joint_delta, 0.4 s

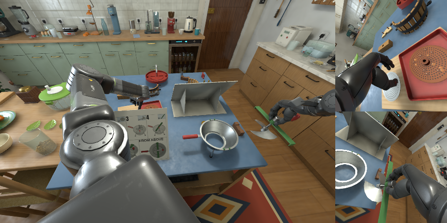R joints 86 5 -78 50 81 -59 -3, 617 54 1066, 0 0 -100, 69 73 0, 14, tips 16 33 124, 23 62 125, 6 62 125, -10 43 56, -22 42 51. L joints 81 86 -120 81 46 -61 98, 267 720 863, -20 10 -98, -19 -98 -7, 35, tips 15 -22 124, 24 -72 126, 6 -72 125, -10 -40 66, -22 -39 59. Torso joints 369. Base. Head 52 45. Camera 27 68 1466, 44 56 -70, 79 -62 1

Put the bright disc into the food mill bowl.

R501500500501500499500486t501515495i499494498m500492497r500500500l501499501 L482502508466577428584499t501500500i500500500m500500500l500500500 B500500500
